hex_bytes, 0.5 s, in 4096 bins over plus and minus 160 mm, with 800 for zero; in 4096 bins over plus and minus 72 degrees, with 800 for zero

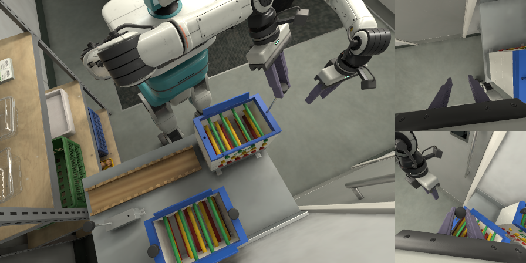R 228 509 333, 45 82 -35, -61 -1 -80, 30. L 412 653 389, 0 100 0, -92 0 -38, 51. Base. Camera 912, -4 93 37, 100 4 0

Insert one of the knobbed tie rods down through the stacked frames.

5BE7F6B3A800800800FFF8008008008008008009AE800800800
